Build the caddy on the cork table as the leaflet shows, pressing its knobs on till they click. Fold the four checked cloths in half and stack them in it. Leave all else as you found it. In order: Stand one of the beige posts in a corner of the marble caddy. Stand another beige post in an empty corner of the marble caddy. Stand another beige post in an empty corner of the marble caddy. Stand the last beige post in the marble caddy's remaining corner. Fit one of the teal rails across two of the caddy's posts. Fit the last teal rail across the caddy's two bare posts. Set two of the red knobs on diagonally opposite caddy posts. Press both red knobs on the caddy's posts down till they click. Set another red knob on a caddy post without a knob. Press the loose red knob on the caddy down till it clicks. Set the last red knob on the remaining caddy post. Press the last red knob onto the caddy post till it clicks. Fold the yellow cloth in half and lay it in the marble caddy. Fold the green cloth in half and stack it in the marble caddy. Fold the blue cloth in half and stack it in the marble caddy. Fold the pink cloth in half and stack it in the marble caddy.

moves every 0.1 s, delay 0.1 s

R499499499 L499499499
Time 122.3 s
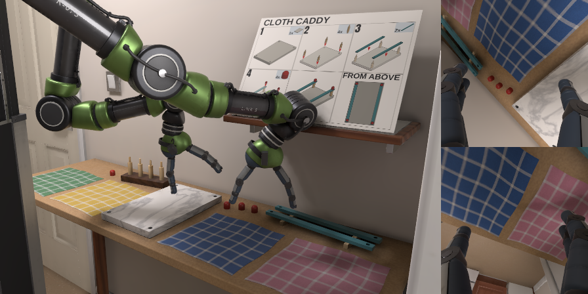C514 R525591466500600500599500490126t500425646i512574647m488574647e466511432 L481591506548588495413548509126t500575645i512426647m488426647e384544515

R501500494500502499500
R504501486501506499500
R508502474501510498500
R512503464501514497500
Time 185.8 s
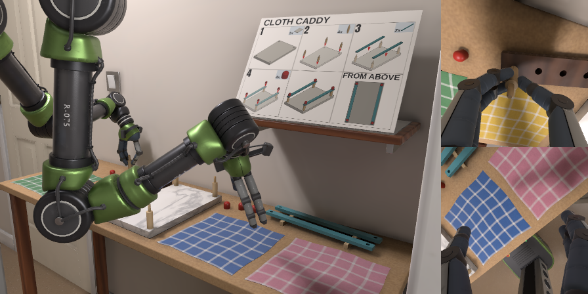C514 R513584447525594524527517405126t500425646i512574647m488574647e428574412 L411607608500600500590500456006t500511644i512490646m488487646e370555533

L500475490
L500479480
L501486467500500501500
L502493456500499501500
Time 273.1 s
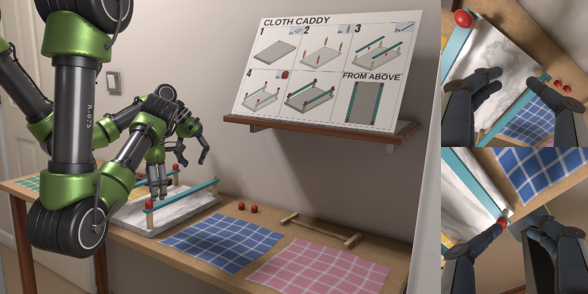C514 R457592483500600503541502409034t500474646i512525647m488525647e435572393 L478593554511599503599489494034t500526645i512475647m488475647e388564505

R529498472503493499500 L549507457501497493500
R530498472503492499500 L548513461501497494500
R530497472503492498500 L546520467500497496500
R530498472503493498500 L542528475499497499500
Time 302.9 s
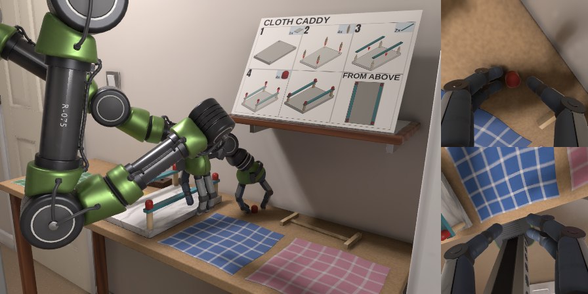C514 R484591458502599513560509421034t500474646i512525647m488525647e423572403 L527622530515598511599485505033t500526645i512476647m488475647e425538499

L499500500t500496500i500505500m500505500
Lt500496500i500505500m500505500
Lt500496500i500505500m500505500
Lt500496500i500505500m500505500
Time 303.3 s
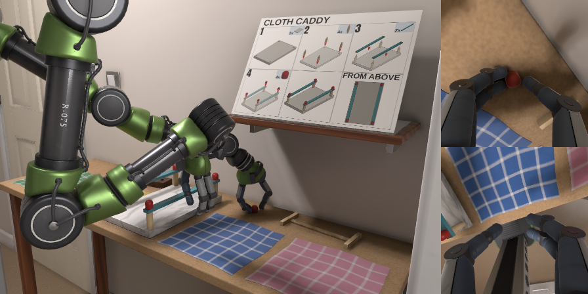C514 R484591458502599513560509421034t500474646i512525647m488525647e423572403 L527622530515598511599485505022t500520645i512482647m488481647e425537499

Lt500496500i500505500m500505500
Lt500498500i500506500m500505500
Lt500497499i500503499m500503499
Lt500489495i500509496m500508496
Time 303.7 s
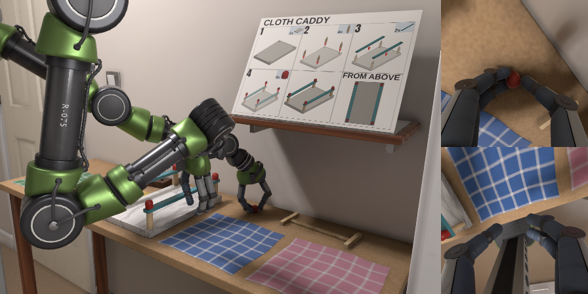C514 R484591458502599513560509421034t500474646i512525647m488525647e423572403 L527622530515598511599485505015t500518646i512486647m488485647e425537499

Lt500481491i500514493m500513494
Lt500479490i500516492m500515493
Lt500481491i500516493m500515494
Lt500482492
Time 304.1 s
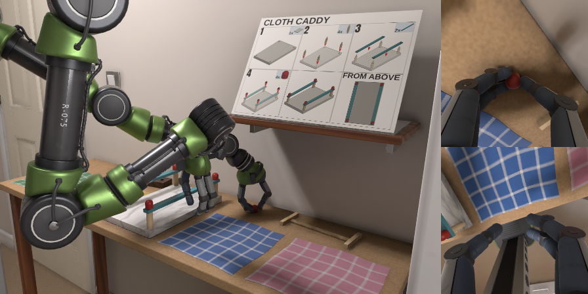C514 R485591458502599513560509421034t500474646i512525647m488525647e423572403 L527622530515598511599485505012t500515644i512487646m488486646e425537499

hold
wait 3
L497498500
hold
hold
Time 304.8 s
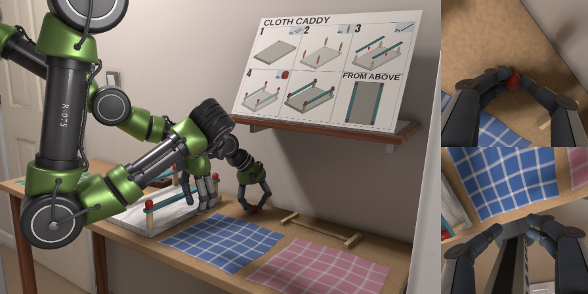C514 R484591458502599513560509421034t500474646i512525647m488525647e423572403 L527622530515598511599485505011t500515644i512487646m488486646e425537499

hold
hold
L498495499501500498500
L497491499501500496500
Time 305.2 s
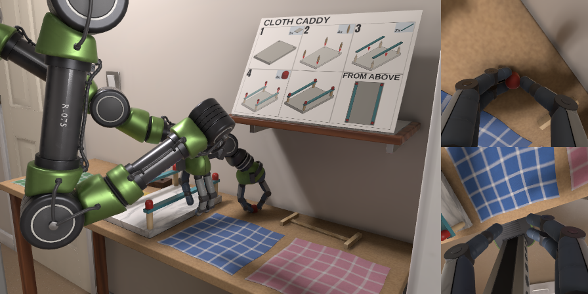C514 R484591458502599513560509421034t500474646i512525647m488525647e423572403 L527622530515598511599485505011t500515644i512487646m488486646e424538499

L495487499501500495500
L492485499500501494500
L485485498500502495500
L478485497
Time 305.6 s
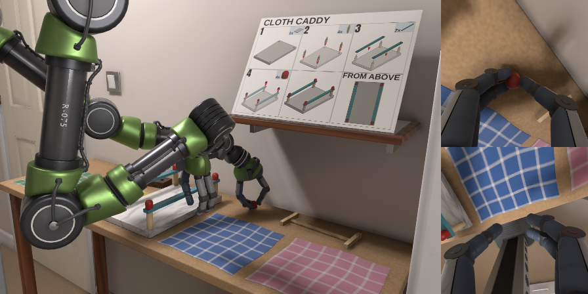C514 R484591458502599513560509421034t500474646i512525647m488525647e423572403 L526618530520597512598479505011t500515644i512487646m488486646e418545497

L471485496500503498500
L465483496500503499500
L458480495500504500500
L454474494499504501500
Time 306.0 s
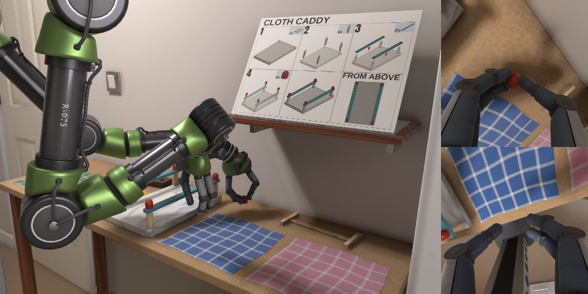C514 R484591458502599513560509421034t500474646i512525647m488525647e423572403 L517613528523597512597477501011t500515644i512487646m488486646e406556495

L451466493499504503500
L451459493498504504500t500483493m500516493
L451455493498504506500
L450457493498504507500
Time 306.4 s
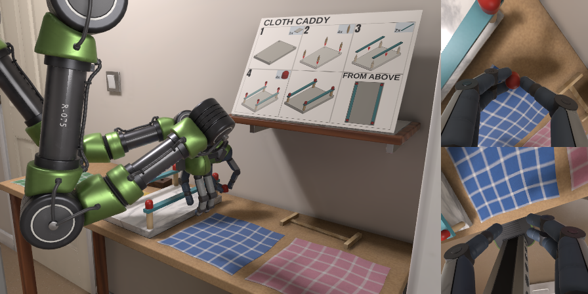C514 R484591458502599513560509421034t500474646i512525647m488525647e423572403 L501602526521597509598479497011t500515644i512487646m488486646e393565492

L445468492499503507500
L439481492499502506500
L434492492499501505500
L433497492499501505500
